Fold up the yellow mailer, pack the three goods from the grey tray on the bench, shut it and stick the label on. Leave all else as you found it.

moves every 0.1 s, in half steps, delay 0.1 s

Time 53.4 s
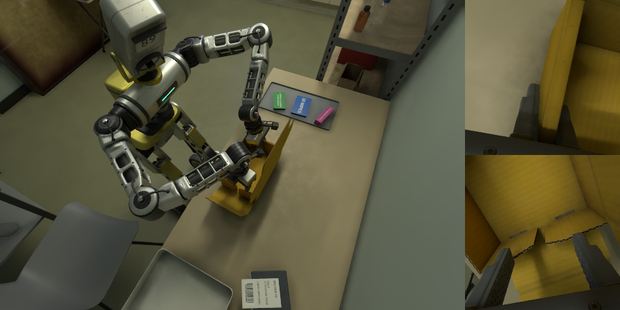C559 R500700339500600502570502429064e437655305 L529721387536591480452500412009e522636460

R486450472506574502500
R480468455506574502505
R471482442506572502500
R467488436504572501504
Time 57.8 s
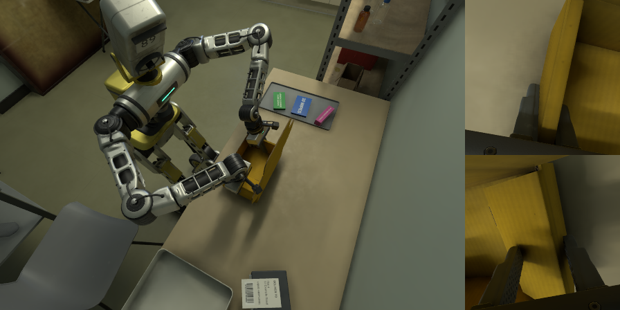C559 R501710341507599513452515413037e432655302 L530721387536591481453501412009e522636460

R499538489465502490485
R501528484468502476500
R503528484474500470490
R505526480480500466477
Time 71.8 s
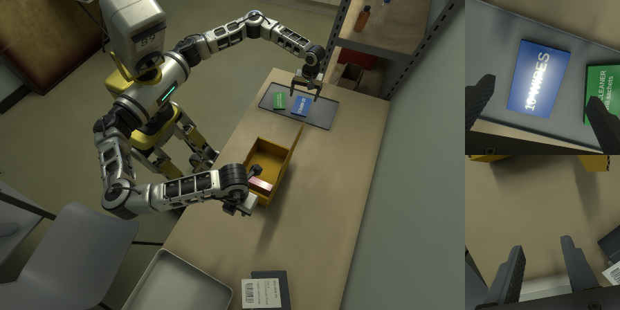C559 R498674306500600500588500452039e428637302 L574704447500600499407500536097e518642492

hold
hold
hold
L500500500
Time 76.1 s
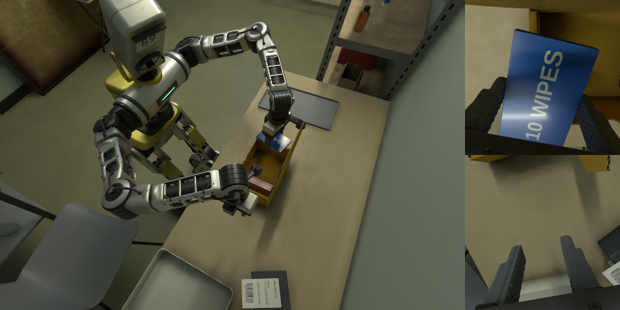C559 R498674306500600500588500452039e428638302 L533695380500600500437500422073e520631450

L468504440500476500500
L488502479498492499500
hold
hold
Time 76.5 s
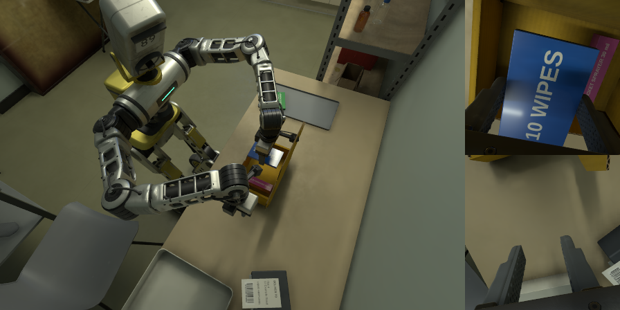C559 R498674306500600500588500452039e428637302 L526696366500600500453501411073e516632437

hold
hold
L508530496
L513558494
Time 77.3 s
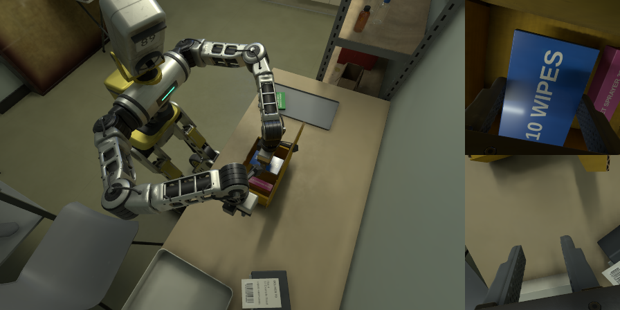C559 R498674306500600500588500452039e428637302 L528712365500600500453500412073e517639435

L500552500
L500532500
L500516500
L500506500500500500518
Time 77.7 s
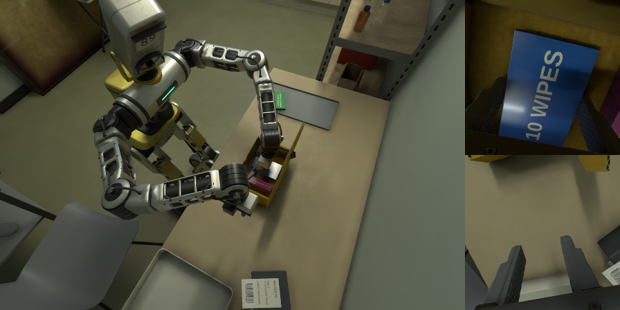C559 R498674306500600500588500452039e428637302 L528723365500600500453500412073e517646434

L500502500
hold
hold
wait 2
L497450501
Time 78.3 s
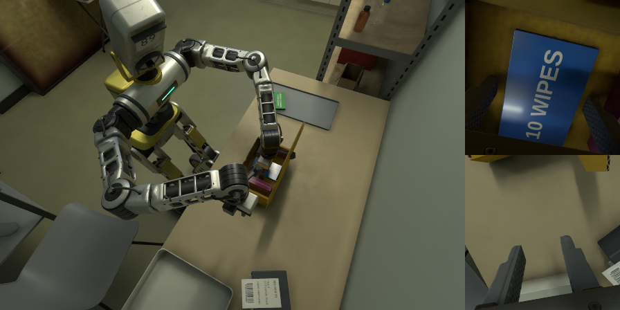C559 R498674306500600500588500452039e428637302 L528723365500600500453500412091e517646434

L496400505
L497380509e497432522
L499390521502502501500e496438530
L510414552502518501500e506452557
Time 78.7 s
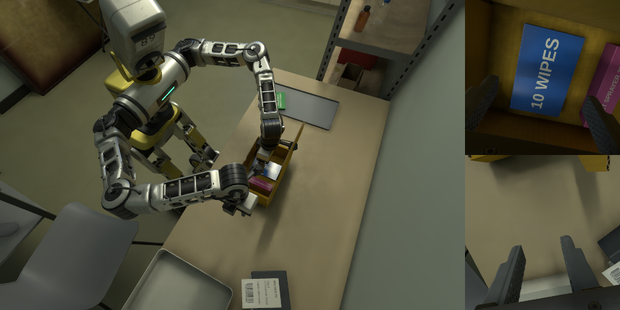C559 R498674306500600500588500452039e428637302 L527706366501600500453500412091e517637437

L518444584500534500497e516468588
L523472605499542502500e519484606
L527490613501542503500e513498608
L528498615502542501500e507508608
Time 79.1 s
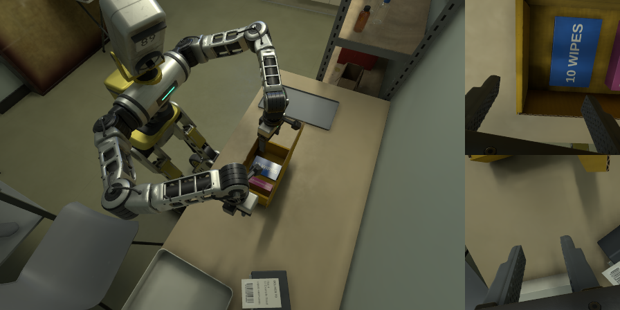C559 R498674306500600500588500452039e428637302 L530692382501600499436500423088e520629454

L528500615502544501500e499510608
L529500613500544500500e491512605
L529502613500542500497e484516602
L529506613502542501500
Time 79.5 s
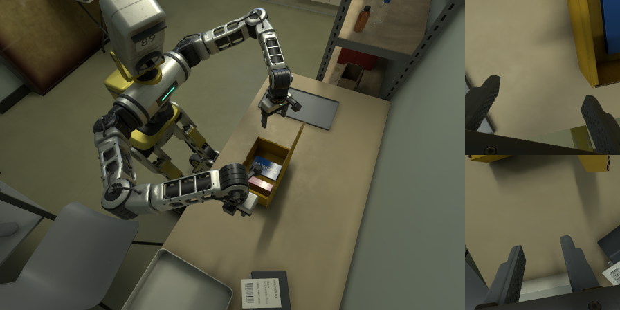C559 R498674306500600500588500452039e428637302 L537692410500600499413500451087e519632483

L529512613503544499500
L529518612502544501500
L529522612502542501497
L530526610500542500500
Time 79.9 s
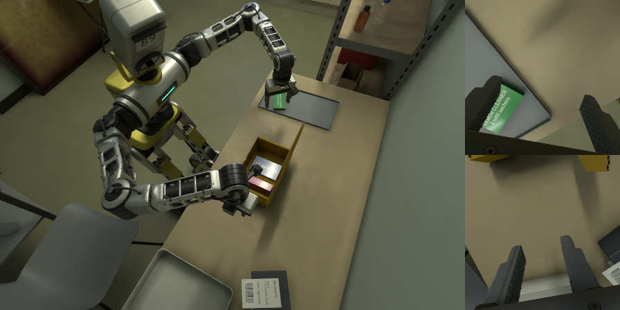C559 R498674306500600500588500452039e428637302 L543694432500600499403500478085e514637498

L529532607500542500500e459526564
L524556591503530499500
L518574570503514499500
L510554539
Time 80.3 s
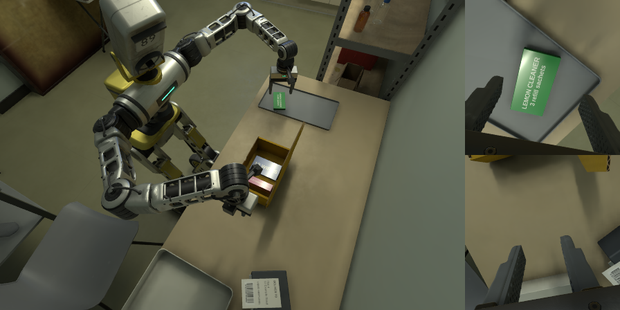C559 R498674306500600500588500452039e428637302 L549702454500600499400500505082e506644512

L504518514500502500500
hold
hold
L501534498500500500488
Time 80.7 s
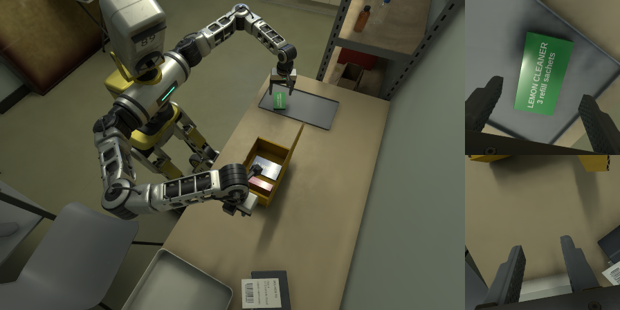C559 R498674306500600500588500452039e428637302 L550709459500600500400500508082e504646515

L501564498
L502564501
L502542501
L500526500
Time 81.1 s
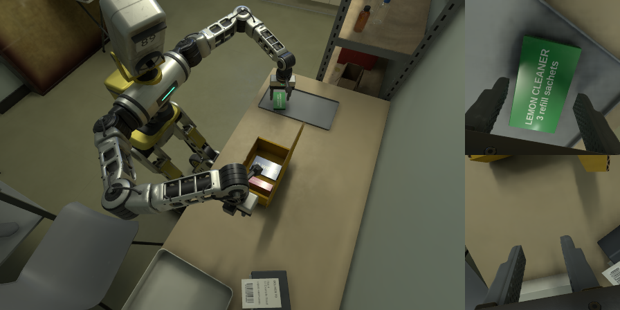C559 R498674306500600500588500452039e428637302 L550719459500600500400500508070e505648513

L500516500
L500506500
hold
L500500500500500500481
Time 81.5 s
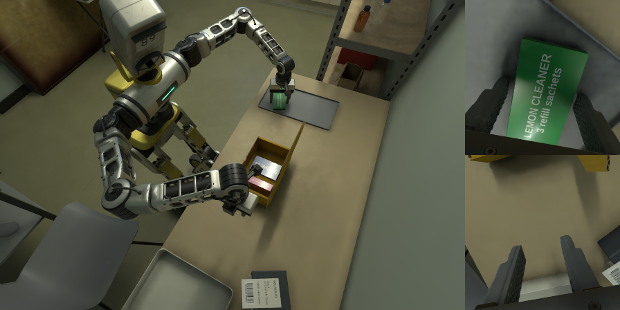C559 R498674306500600500588500452039e428637302 L550723459500600500400500508070e506649513

L500500500
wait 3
L500500500500500500492
hold
hold
L499450497500486500500
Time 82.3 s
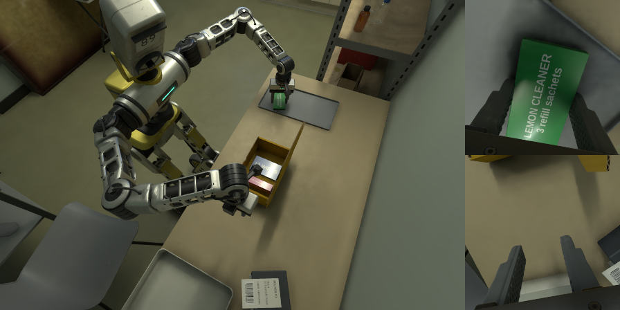C559 R498674306500600500588500452039e428637302 L550723459500600500400500508057e506649513

L499404491500470500500e491476508
L491398465500464500500e506466489
L482418435500462500500
L476440409500464500500
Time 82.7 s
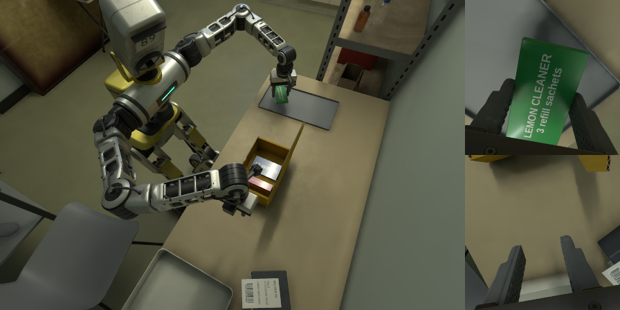C559 R498674306500600500588500452039e428637302 L549706454500600500401500487057e507643511

L472454397500466500500
L471462395499466502500
L473466393499466502500
L472472391500466500500e531462416
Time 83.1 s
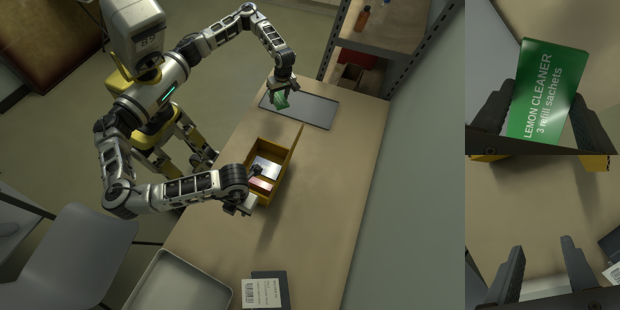C559 R498674306500600500588500452039e428637302 L544697435500600500406500465057e513639501

L471482388500466500500
L471492388498466499500
L473502389498466499500
L473506389498466499500e512488398
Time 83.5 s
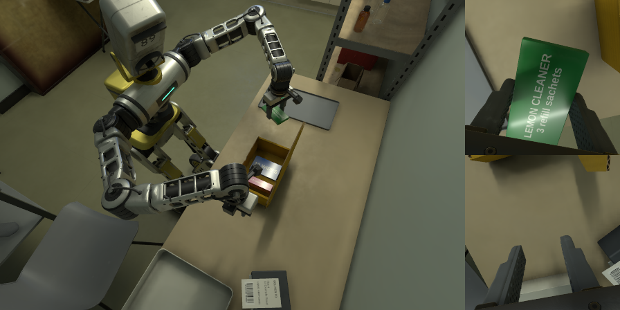C559 R498674306500600500588500452039e428637302 L537693408500600500420500440057e520632475

L471508387500466500500e505492394
L471508388500466500500e497496393
L473510389498466499500e490502393
L473510389498466499500e482506392
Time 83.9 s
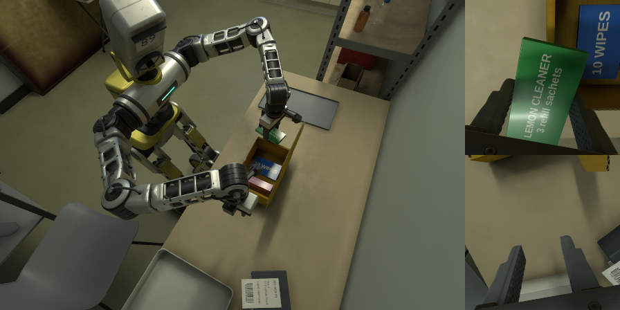C559 R498674306500600500588500452039e428637302 L531694387500600501436501423057e521631457

L474508396498470499500e476510399
L484506435498482499500
L495500477
L502498501
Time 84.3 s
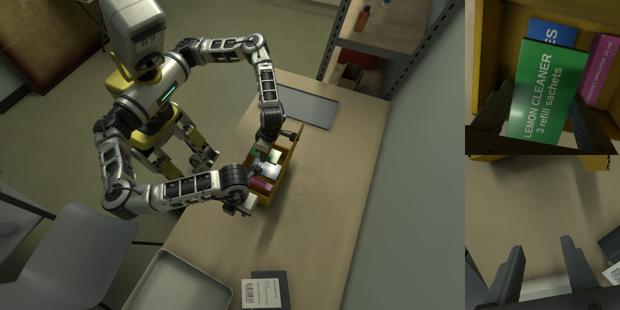C559 R498675306500600500588500452039e428638302 L526696366500600500453500412057e516633437

L501500503500500500500
L502504501
L507526498
L514550496
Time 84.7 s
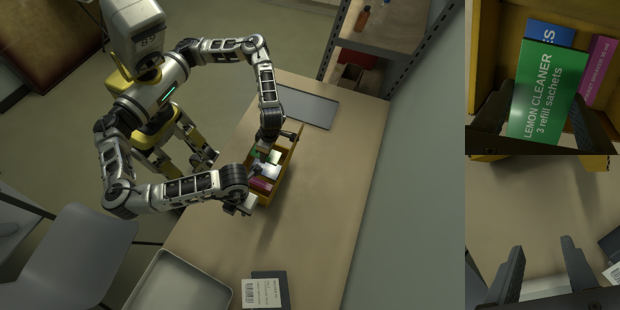C559 R498674306500600500588500452039e428637302 L526696366500600500453500412057e516633437

L512564496
L505566498
L500564500e503528492
L499560502e502524494
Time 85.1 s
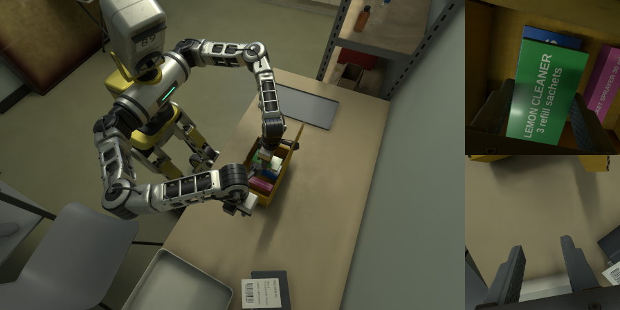C559 R498674306500600500588500452039e428637302 L528709365500600500453500412057e517640435

L500546500e500518494
L500530500e499512496
L500516500e501510498
L500508500500500500517
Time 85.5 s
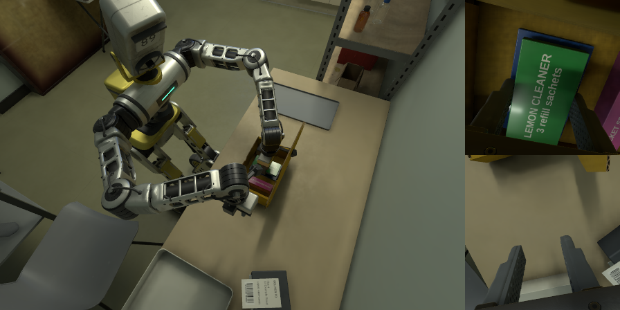C559 R498674306500600500588500452039e428637302 L528719365500600500453500412057e517644434

L500502500
hold
hold
hold
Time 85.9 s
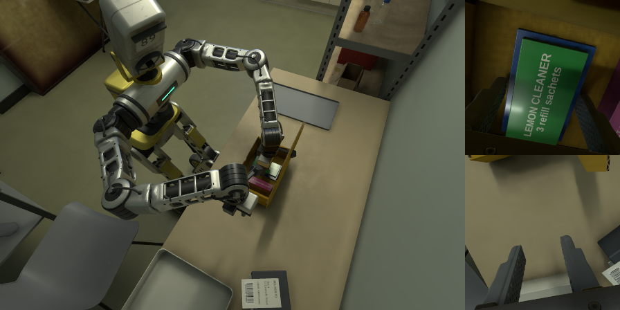C559 R498674306500600500588500452039e428637302 L528720366500600500453500412074e517645434

hold
L497448501
L495398502
L497376508e495436520
L500384517500504500492e494438523
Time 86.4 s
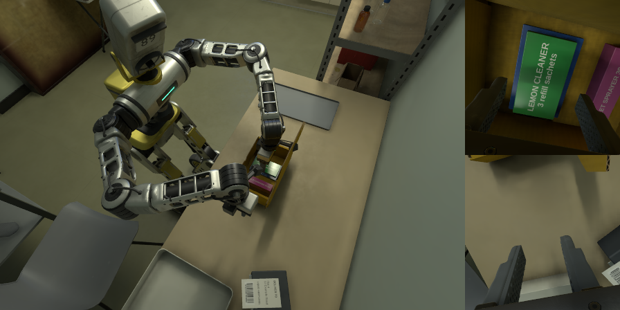C559 R498674306500600500588500452039e428637302 L527706366500600500453500412074e518640436

L510402527500528500500e498454529
L515424535502554501491e503472535
L523436544501566503500e505480540
R504498501503500499500 L527440550499570502491e506482544
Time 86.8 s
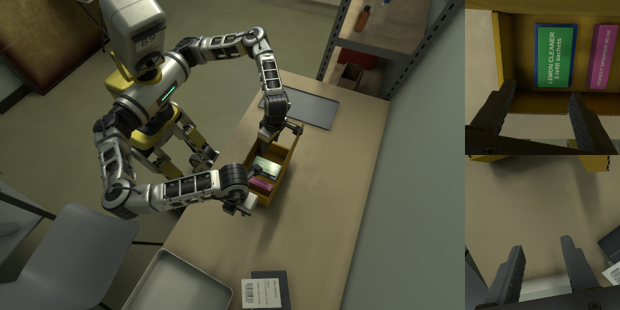C559 R498674306500600500588500452039e428637302 L529686372500600500431500427057e517629442

R518486510518500491500 L529442550500570500500e505486546
R533474520534500482503 L532444547500570500495e505490535
R541474516541500480500 L542452538502570501500e501494522
R545480511541500478500 L552462528502570501500e499498502
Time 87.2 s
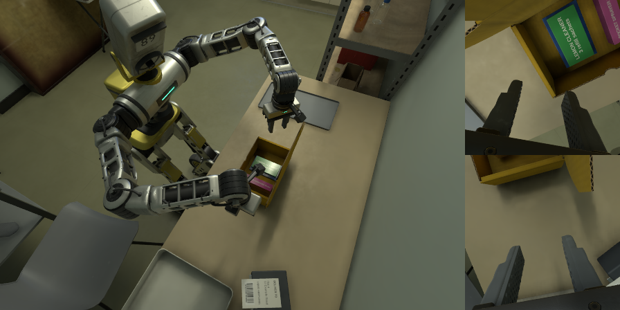C559 R503670308509598516588500452042e429638302 L536674383499600499404499471043e518626452

R548492502541500478500 L563474513502570501500e498504480
R548502491541500478500 L571482501500570500500e497508461
R546510482538500481500 L574490494500566500500e492510444
R543512481536498483503 L573492491500562500500e484512429
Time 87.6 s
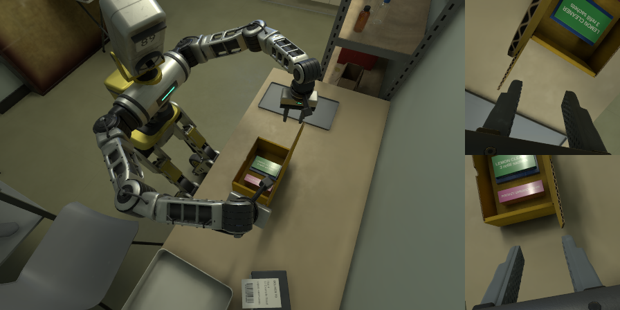C559 R513669308523586545588502452042e433642304 L550668385498600500403498522043e518627449

R530510487525498488500 L551496494500544500500
L522500497501520498500
R503500499501502498500
hold
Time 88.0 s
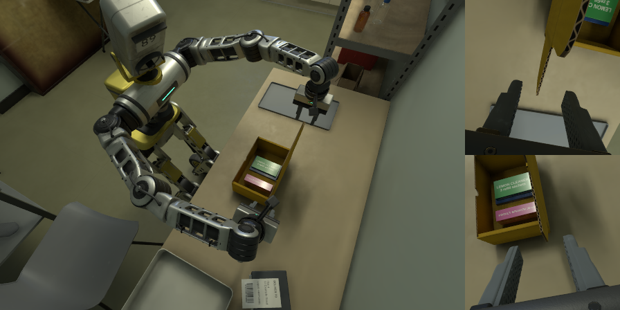C559 R518671306528577558589502454045e441645308 L559668384498600501412498547043e515629438

hold
hold
hold
R507520515500500500494 L500522500500500500495
R515540531500500500488 L500546500500500500489
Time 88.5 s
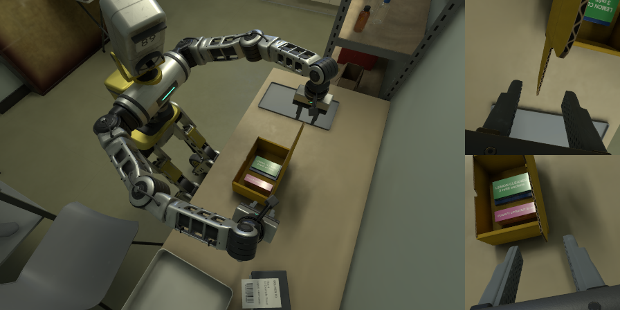C559 R518671306529577557588502453045e441645308 L559667384498600501411498546043e515629438

R517550536 L500558500
R516544533 L499552502
R510528520 L497532501
R504510508
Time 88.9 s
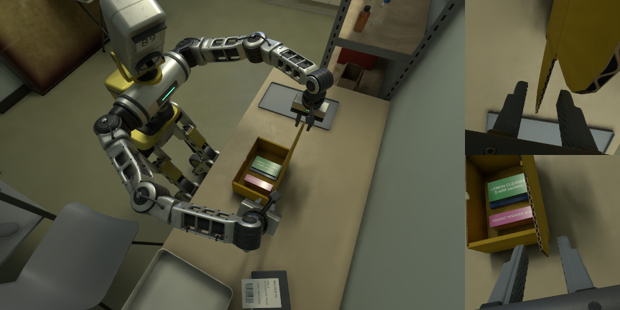C559 R522681313529577557588502453033e439652307 L559679384498600501411498546032e519634442

hold
R498500499501500498467 L500500500500500500467
hold
R500500500
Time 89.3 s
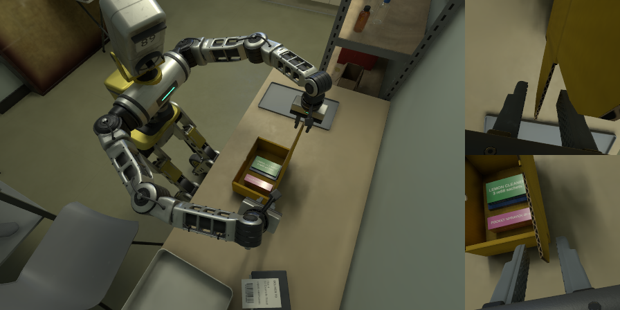C559 R522681313529576557588502453015e439652306 L559679384498600501411498546027e519634442

hold
hold
hold
R494500504497518501500 L492500504500482500500
R486500510497538501500e425506455 L484500505501462498500
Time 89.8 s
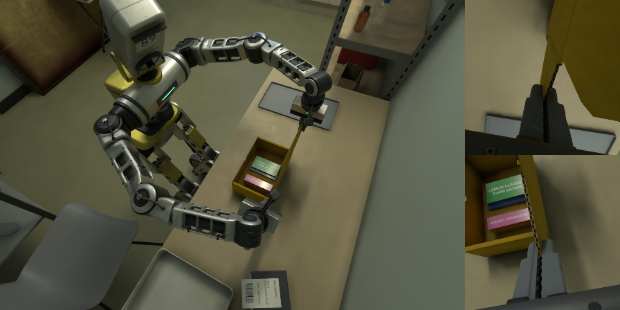C559 R522681313529576558588501453002e439652306 L559679384498600501411498546002e519634442

R478502516498552499500 L477500505499450497500
R476500521498558499500 L473500505499442497500e504486531
R476502526498562499500 L469500504499436497500e500482530
R479502531499564497500 L468502502497434497500
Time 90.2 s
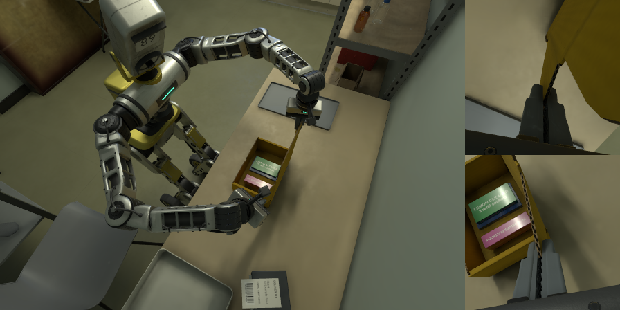C559 R518681316549576542566500425002e421654297 L554679386500600500401500514002e520632448

R480502533499564497500 L469502498497434497500
R486504535499564497500 L470502494496432499500
R490504537501564498500e508496501 L472502490496432499500
R493506538501566498500e535518508 L470502488494432498500e499492504
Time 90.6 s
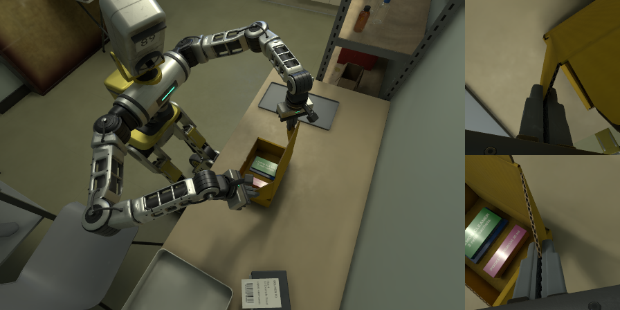C559 R514681323565575513523497403002e410651294 L548680385503600498406503465002e520630453

R497508539500570494500e558526516 L469504485491430495500e496484507
R497510539498570487500 L467508485488430492500e494482513
R496514537498562482500 L467512486484436486500
R493520533494550475500 L469516491479448480500
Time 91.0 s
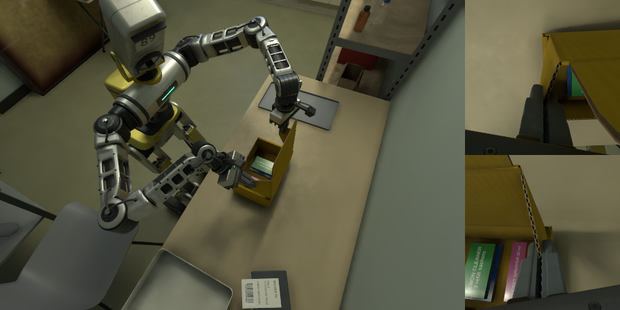C559 R513682331569569478472498404002e420655297 L541681382509599496436502423002e519627455

R485526526490532467500 L470524500476468473500
R479532518483516463500 L471530509476484464500
R476536513480504461500 L472534514478496461500
R480538510479498463500e490544505 L476536515480502461500
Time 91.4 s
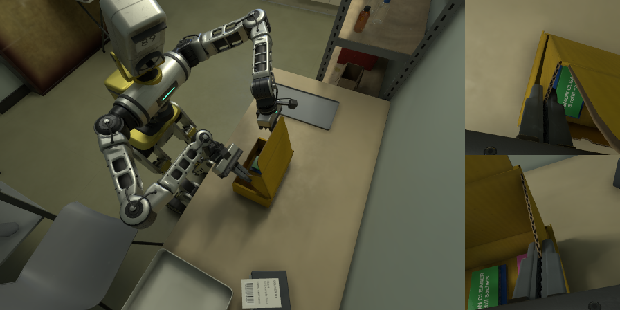C559 R510687336576548456448503414002e428663301 L535685382532593484459499409002e519624462

R483536507480498466500 L479536512483504464500
R486530504482498473500 L484530509487504470522e503504499
R493518502488498485500 L490518505493502485500e501502496
R498506499497500497500 L496506501497500497500
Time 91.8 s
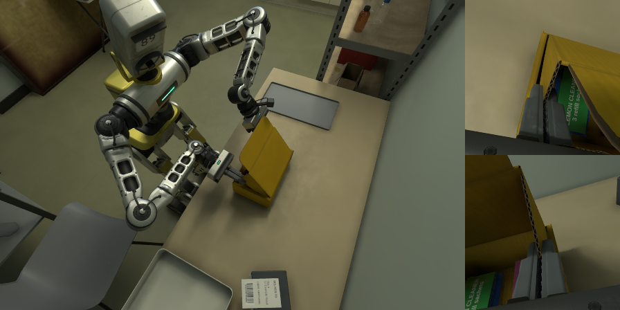C559 R505695338586518452451503413002e425672302 L530693385557577471456498410020e519625465

hold
L495492502502502501500
R500502500 L474462514504506499500
L452432522509514499504
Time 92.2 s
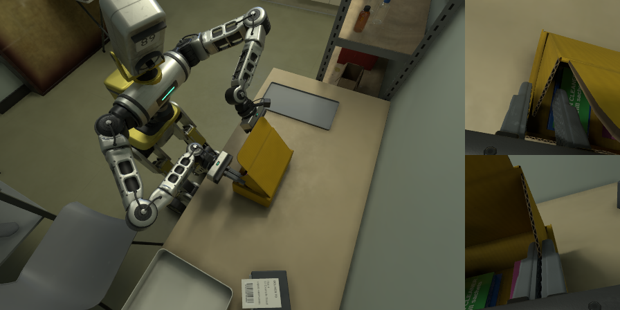C559 R505695338586517452451502413002e425673302 L529693385557577470456498410024e519625465

L449428520520534496500
L454436516531552496500e473456535
L459440514535558495500e472460533
L461440510538560494506
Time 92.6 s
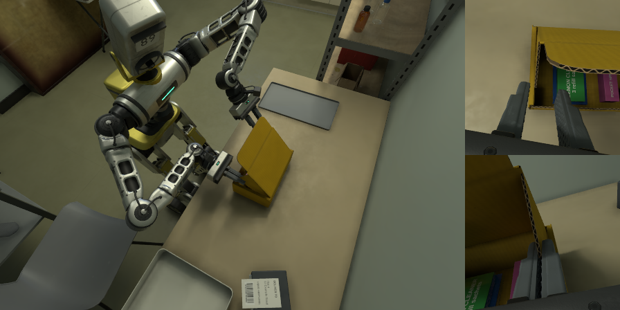C559 R505695338586517452451503413002e425673302 L519679389552579468436511424028e514616472

L467442503538560494500
L477446492537560496509
L496452475535562495500
L510456459536562493510
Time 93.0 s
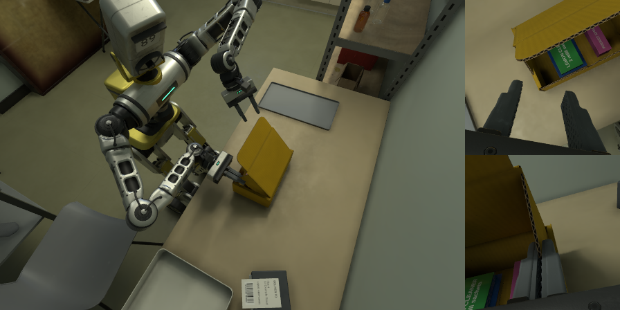C559 R505695338586517452451502413002e425673302 L512666390541586470411530465043e510611475

L520460448536560493500e498488438
L524464443536560493509e496490427
L525472441536560493500e496498420
L526488437533554497500e496506414
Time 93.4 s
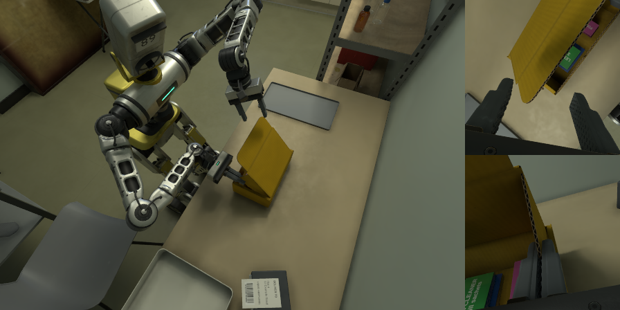C559 R505695338586517452451502413002e425673302 L515657380533592478408536516062e510609463

L528520425523532508500
L523546427514512515500
L501548460507502511500
L480542497
